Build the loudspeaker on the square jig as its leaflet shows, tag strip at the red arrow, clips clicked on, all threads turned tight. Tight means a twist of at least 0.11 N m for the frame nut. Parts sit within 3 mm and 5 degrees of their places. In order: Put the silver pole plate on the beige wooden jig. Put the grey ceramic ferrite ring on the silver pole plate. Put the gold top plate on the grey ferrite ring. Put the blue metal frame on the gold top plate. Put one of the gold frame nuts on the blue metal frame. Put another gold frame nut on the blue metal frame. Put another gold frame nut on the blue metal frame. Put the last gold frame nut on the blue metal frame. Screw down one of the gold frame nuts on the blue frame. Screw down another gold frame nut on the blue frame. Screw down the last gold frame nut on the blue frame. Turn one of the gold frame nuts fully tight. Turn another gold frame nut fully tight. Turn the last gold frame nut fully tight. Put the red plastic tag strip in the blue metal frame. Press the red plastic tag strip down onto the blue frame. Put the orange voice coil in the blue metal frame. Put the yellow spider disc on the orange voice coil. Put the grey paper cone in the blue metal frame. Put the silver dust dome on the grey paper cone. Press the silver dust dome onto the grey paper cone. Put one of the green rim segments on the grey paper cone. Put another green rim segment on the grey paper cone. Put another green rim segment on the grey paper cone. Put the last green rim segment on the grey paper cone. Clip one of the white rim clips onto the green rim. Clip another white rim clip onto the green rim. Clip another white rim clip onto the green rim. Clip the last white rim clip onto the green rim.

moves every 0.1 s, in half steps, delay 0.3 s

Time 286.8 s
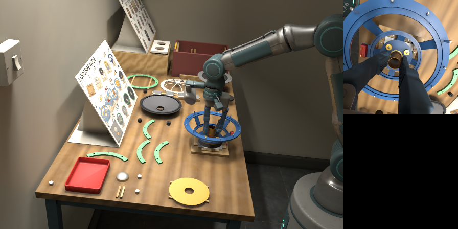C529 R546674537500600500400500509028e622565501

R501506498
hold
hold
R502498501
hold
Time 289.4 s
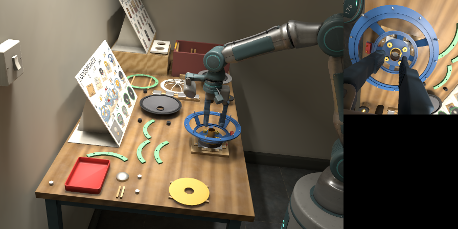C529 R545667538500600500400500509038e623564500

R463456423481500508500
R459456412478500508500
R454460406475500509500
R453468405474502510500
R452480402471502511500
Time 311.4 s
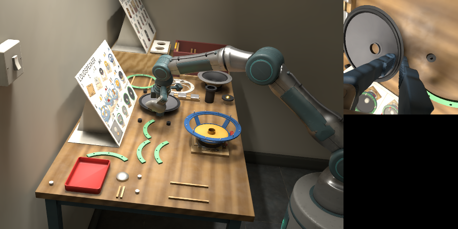C529 R500685586498595532507532405014e583599522

hold
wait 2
R502498497
R502494497
R501490498
R503488500
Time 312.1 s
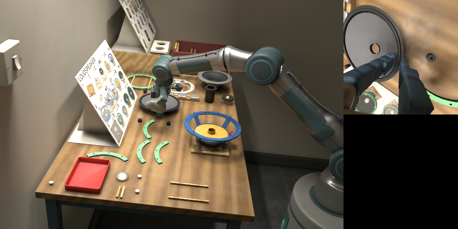C529 R500686586498595532507532405014e583600523

R503490500
R501490498
R501492498
hold
hold
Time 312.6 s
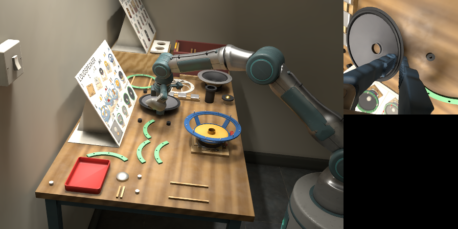C529 R500684586498595531506531405012e584599523

R503494500
R503490500
R501488498
R501488498
R501488498
R501488498
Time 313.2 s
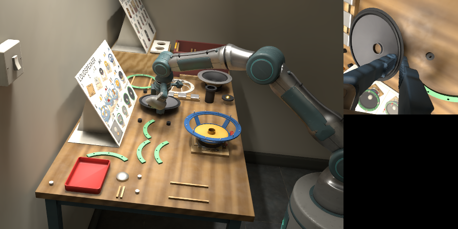C529 R500682586498595531506531405012e584599523

R501490498
hold
R503498500
hold
hold
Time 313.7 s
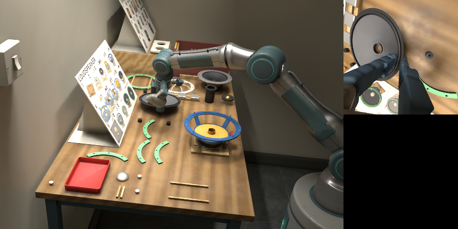C529 R500680585498595531506531405012e584598522

hold
R501488498
R501478498
R502472497
R504476498
R501484498
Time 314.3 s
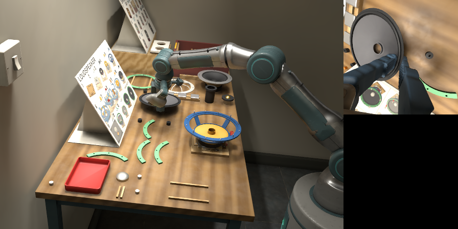C529 R500679586498595531506531405012e584598522

hold
hold
hold
R509468492
R516436482
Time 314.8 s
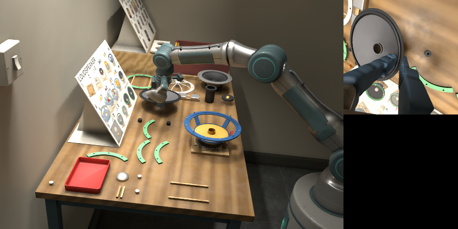C529 R500675585498595531506531405012e585597522

R523412470502502501500
R530412462501504498500
R541424448
R550442433500504497500
R559464421501506498500
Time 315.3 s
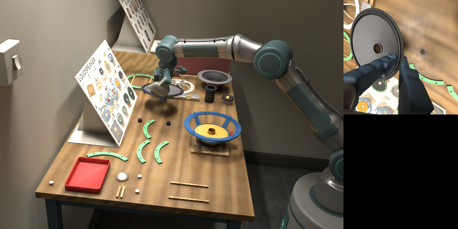C529 R503664582497595531506531405012e589591519

R564484418
R566494415500504497500
R565496414498506499500
R564498415498506499500
R565498416500506497500
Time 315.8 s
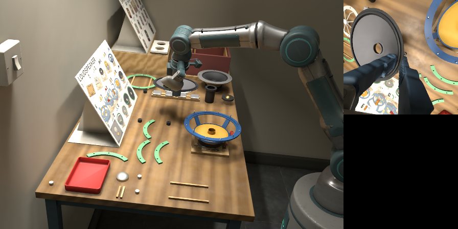C529 R516651564499595533502533405012e603575507

R566498415498506496500
R564502415498506496500
R564510418500506497500
R561520421
R552530434498504499500
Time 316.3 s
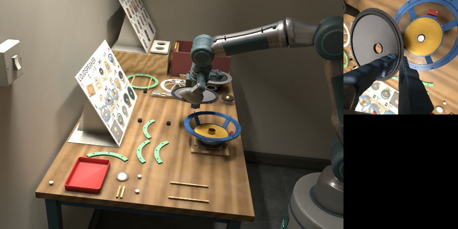C529 R533651541502594533498533406012e620564495

R539534450
R521522473
R507506491
hold
R502498501500502500500
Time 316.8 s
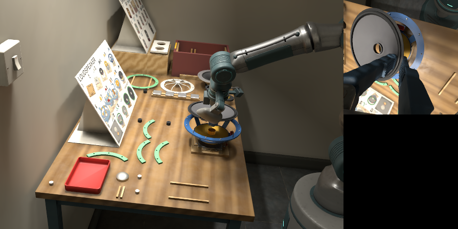C529 R548658522504594533495533406012e631560488

R503496500
hold
R502498497
R499506484
R497516472
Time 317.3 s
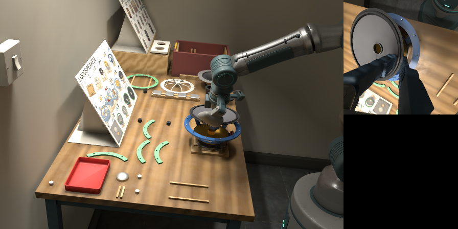C529 R548659521505595532494532406012e632560488

R497518472499498502500
R498516480
R502512491
R502512497
hold
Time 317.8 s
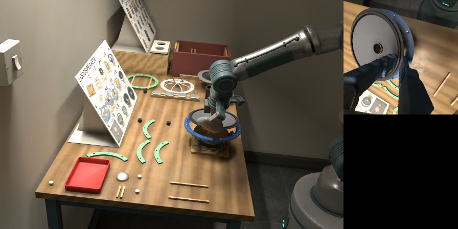C529 R547662516504595532494533406012e630561487

hold
hold
hold
hold
R502498501
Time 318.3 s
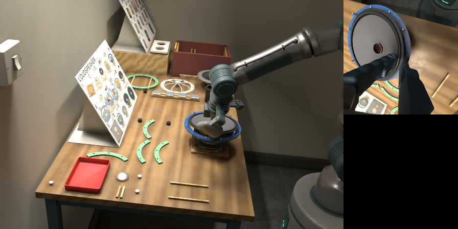C529 R547665515504595532495532405012e629561487

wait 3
R502498501500500500510
R502498501500500500508
hold
R503496500
hold
hold
R501500498492502501500
